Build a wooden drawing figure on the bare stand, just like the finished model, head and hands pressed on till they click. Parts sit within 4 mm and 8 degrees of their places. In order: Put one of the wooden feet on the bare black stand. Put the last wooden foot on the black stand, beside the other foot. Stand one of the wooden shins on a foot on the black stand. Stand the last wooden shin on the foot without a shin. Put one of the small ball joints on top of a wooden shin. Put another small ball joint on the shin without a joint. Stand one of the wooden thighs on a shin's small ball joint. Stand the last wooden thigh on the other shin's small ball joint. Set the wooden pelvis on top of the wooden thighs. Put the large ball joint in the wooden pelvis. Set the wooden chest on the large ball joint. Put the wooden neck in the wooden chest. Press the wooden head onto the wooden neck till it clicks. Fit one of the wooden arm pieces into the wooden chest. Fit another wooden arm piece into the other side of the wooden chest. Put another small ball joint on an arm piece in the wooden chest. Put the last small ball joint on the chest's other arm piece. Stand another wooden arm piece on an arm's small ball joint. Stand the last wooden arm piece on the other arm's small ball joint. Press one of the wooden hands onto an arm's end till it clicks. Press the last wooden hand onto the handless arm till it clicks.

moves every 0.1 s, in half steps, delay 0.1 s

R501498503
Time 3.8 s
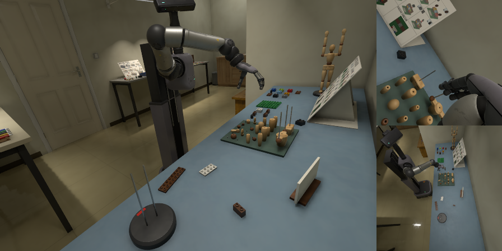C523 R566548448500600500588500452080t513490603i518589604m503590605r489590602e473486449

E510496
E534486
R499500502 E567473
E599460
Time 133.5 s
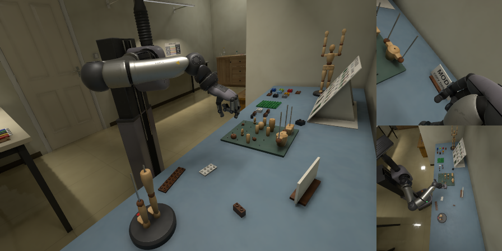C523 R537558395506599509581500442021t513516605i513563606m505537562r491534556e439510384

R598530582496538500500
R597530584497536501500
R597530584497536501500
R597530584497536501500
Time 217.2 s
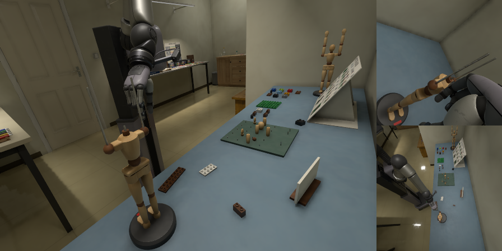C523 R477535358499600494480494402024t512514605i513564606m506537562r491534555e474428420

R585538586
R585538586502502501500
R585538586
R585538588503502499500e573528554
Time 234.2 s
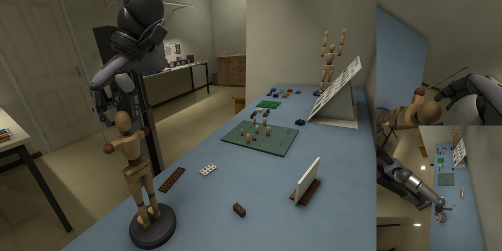C523 R465525329506600497406505467025t513513605i513565605m505537560r491534553e466441401

R498488504t500502500i499499500r500500502
R498476506500502500500t500501500i499500500
R496466509500504500500
R489458517500510500500t500506499i500494499
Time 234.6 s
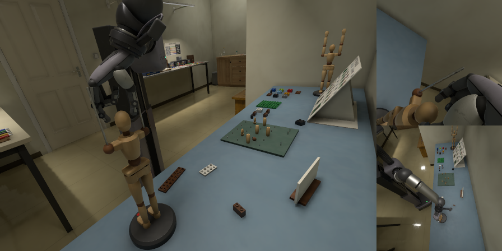C523 R465522330506600497405505468023t513514605i512564605m506537562r491534555e465439402

R478454526500514500500t500503500i500497500
R474458535500520500500t500504500i501496500
R477464545500522500500t500509499i501492499m500500498r500500498
R492482555499518502500t500501500i500499500m499500500r500500501
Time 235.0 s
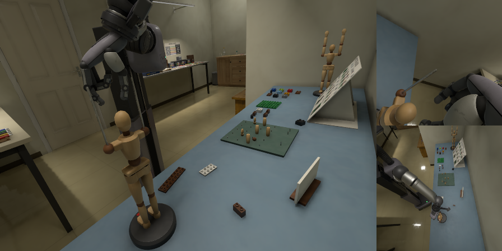C523 R461514335506600496402505479015t513520604i513559605m506537562r491534555e463434407

R511498561t500506499i500494499m500500499r500500499e518476536
R539518566499496502500t500498501i500502501m500500501r500500501e530480537
R564532570499484502500t501505499i501495499m500500499e539484536
R579542575500476500500t500498501i500502501m500500501e544490536
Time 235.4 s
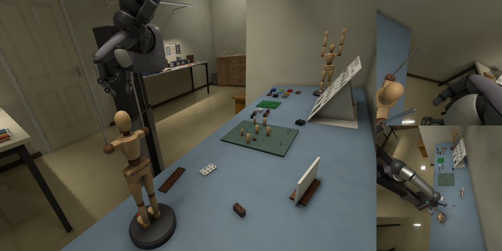C523 R466517347505600496402504479011t513522604i513557605m505536562r491534555e467430414

R586548575498470499500
R590550575498468499500
R590550575498468499500t500498500
R592550576500470500500
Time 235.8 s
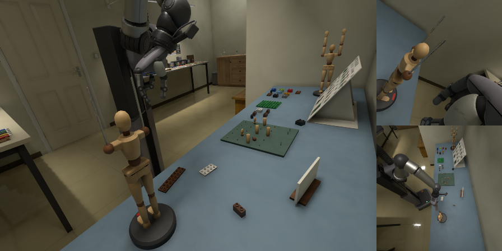C523 R484527361506600495409503458013t513521605i513558606m505536562r491534555e477429420

R590550575500470500500e562516537
R590552575498470499500
R588554574498470499500
R587556571498470499500
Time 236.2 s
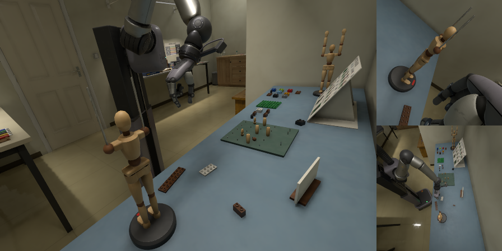C523 R501537374506600495419502442014t513520604i513558606m505536562r491534555e489433428

R586560569500470500500
R587564567500468500500
R586568564498468499500e565552542
R586570564499470497500e562556548
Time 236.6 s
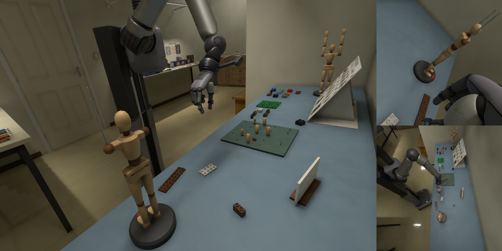C523 R515547385506600496430501428014t513520604i513558606m505536562r491534555e500441434

R583570565499470497500
R584570564499470497500
R582570563498470499500
R582570563498470499500
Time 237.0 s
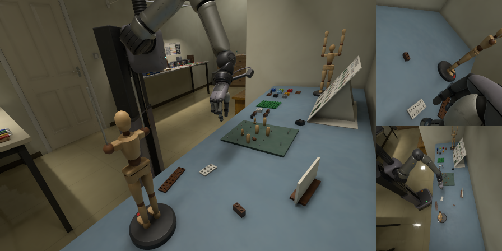C523 R530561396508600496445501417014t513520604i513558606m505536562r491534555e510453442

R582570563498470499500
R581570565499472497500e532574542
R579570566499474497500e527576533
R570568564499480497500e521574517
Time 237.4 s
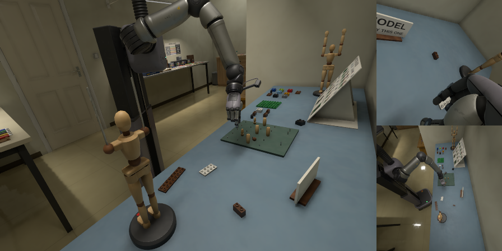C523 R545574408509600497461500408014t513520604i513558606m505536562r491534555e517466449

R558564557499484497500
R544554545499490497500
R530544532
R517532520
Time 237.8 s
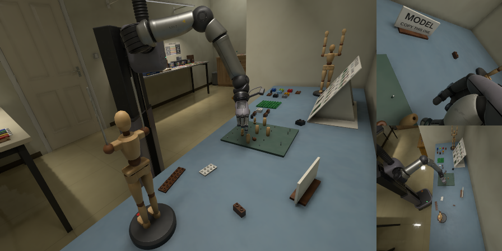C523 R555585416510599497468500405014t513520604i513558606m505536562r491534555e519478451

R506520511
hold
R499502502
hold
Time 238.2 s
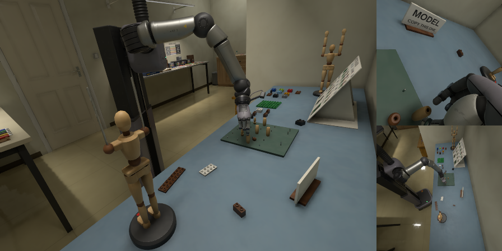C523 R556588418510599497468500405014t513520604i513558606m505536562r491534555e519481451

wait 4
R498498499
hold
hold
R497498501
hold
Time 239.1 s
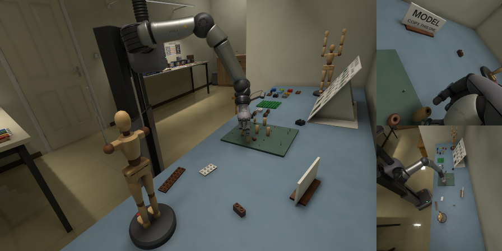C523 R556588417510599497468500405014t513520604i513558606m505536562r491534555e519481451

hold
R499502502
R500506500
R500516500
R501522498
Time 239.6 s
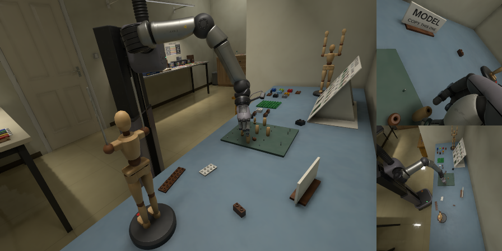C523 R556589417510599497468500405014t513520604i513558606m505536562r491534555e519482450

R502526501
R500524500
R499518502
R499510502
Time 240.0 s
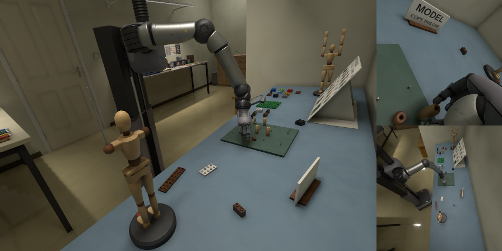C523 R556594417510599497468500405014t513520604i513558606m505536562r491534555e519487450

R499504502
hold
hold
Rt500505500i500495500
Ri500494500
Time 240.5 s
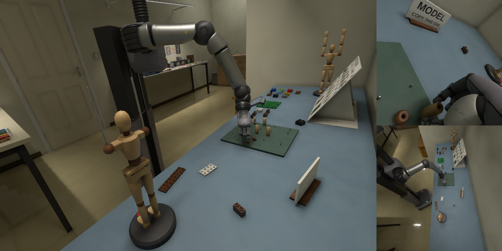C523 R556594417510599497468500405014t513520604i513558606m505536562r491534555e519488450

Rt500505500i500494500
Rt500504500i500494500
Rt500504500i500494500
Rt500501500i500498500
